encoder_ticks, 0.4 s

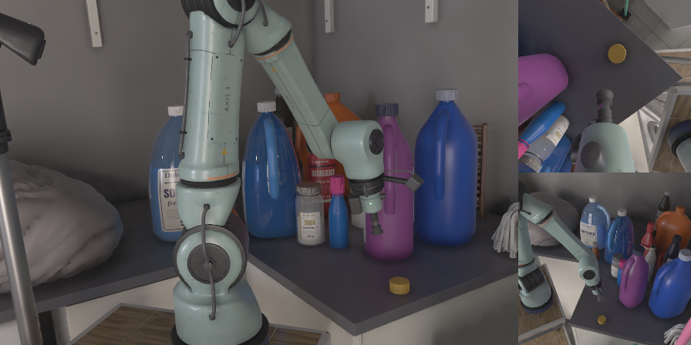R joints 70 2 42 143 -10 23 -119, 530 -295 117, 17 -14 -98, -98 -17 -15, 40. Camera -470 -450 496, 90 36 -23, 36 -93 -7
2843,2074,2521,3673,1938,2314,694,40

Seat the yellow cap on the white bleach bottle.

2847,2213,2464,3605,1850,2400,773,40
